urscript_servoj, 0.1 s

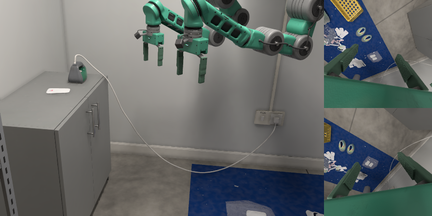R joints 10 -47 92 72 106 164 96, 369 -303 229, 0 0 -100, 0 -100 0, 104. L joints -10 10 78 31 106 164 116, 532 139 300, 0 0 -100, 0 -100 0, 104. Torso joints 343. Base. Camera 1347 994 668, -58 -72 -39, -79 62 3
servoj([0.1778, -0.8116, 1.6045, 1.2652, 1.8436, 2.8616, 1.6668]) # right
rq_move(0) # right
servoj([-0.1786, 0.1671, 1.3620, 0.5329, 1.8501, 2.8593, 2.0272]) # left
rq_move(0) # left
set_torso([0.343])
set_base([0.000, 0.000, 0.0000])

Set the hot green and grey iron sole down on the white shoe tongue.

servoj([0.1792, -0.8098, 1.6003, 1.2701, 1.8469, 2.8600, 1.6678]) # right
servoj([-0.1798, 0.1716, 1.3608, 0.5278, 1.8475, 2.8594, 2.0272]) # left
set_base([0.015, -0.018, 0.1214])
